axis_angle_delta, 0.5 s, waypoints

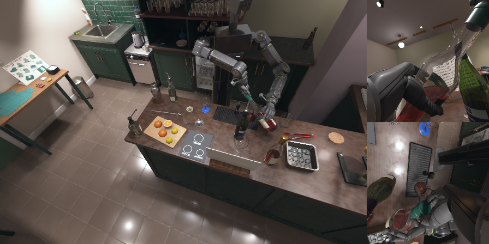R 594 32 316, 58 56 -60, -67 -9 -73, 22, tips 12 21 105, 20 59 105, 4 52 104, -8 34 48, -18 34 44. L 701 120 207, 55 -59 -59, -73 0 -68, 70, tips 13 5 104, 17 -83 106, 4 -74 107, -12 -75 104, -23 -79 90. Base. Camera 1430 -316 1141, -61 -8 -79, 0 99 -10

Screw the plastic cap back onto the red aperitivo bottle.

right position: -0.1 0.0 0.1; rotation: 0.42 -0.89 0.20 0.2; gripper: 0.7; thumb: 0.0 1.5 -0.4; index: -0.1 -1.0 -0.2; middle: 0.1 -0.4 -0.1; ring: 0.0 0.0 0.0; little: 0.0 0.1 -0.1
left position: -0.1 0.0 0.2; rotation: 0.93 -0.24 -0.26 0.3; gripper: 5.5; thumb: 0.4 -5.8 -1.0; index: 0.0 2.7 0.1; middle: 0.0 1.8 -0.4; ring: 0.0 0.5 0.0; little: 0.0 0.0 0.0
base: 0.0 0.0 0.0
